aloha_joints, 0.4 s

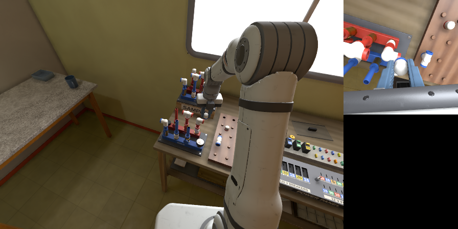R joints -3 26 107 0 47 -1, 566 28 173, 0 -1 -100, 8 -100 0, 23. Torso joints 574. Base. Camera 4 156 743, 69 5 -72, 8 -100 0
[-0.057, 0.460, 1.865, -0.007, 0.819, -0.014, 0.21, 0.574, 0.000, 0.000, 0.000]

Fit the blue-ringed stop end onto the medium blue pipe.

[-0.226, 0.366, 1.994, 0.000, 0.787, 0.267, 0.00, 0.574, 0.000, 0.000, 0.000]
